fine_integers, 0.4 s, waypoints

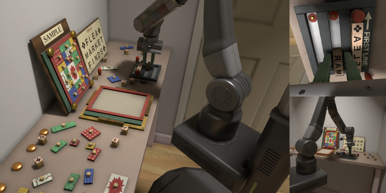R 491 -37 48, 8 -7 -99, 80 60 2, 23. Camera -216 677 575, 57 -58 -58, -67 -74 7
49146,-3708,4823,13653,27142,-419,2331

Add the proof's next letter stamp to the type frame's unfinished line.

54978,-269,8815,12533,26699,1044,2331
